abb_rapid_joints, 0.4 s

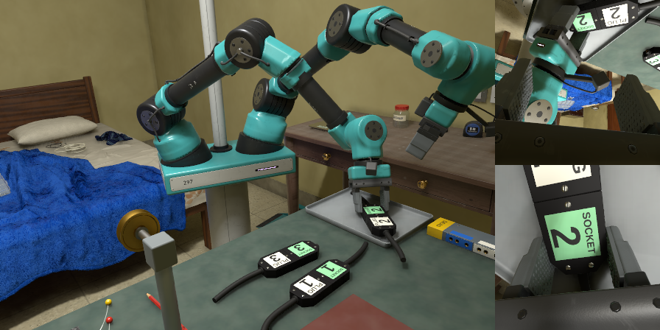R joints -41 69 86 -59 41 107, 637 234 825, 37 -12 -92, -31 -95 -1, 54. L joints 1 52 53 -2 95 -136, 719 299 1003, -34 -29 -89, 65 -76 -1, 85. Camera 1414 -294 1283, -91 25 -34, 29 96 -7
T_ROB_R: MoveAbsJ [-41.4,69.4,86.2,-58.9,41.3,106.9], vmax, fine, tool0;
T_ROB_R: g_MoveTo 54.2;
T_ROB_L: MoveAbsJ [0.6,52.3,52.5,-2.4,95.3,-136.3], vmax, fine, tool0;
T_ROB_L: g_MoveTo 84.5;

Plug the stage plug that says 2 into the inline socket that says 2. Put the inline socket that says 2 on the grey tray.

T_ROB_R: MoveAbsJ [-41.4,69.4,86.4,-59.1,41.3,107.1], vmax, fine, tool0;
T_ROB_R: g_MoveTo 79.2;
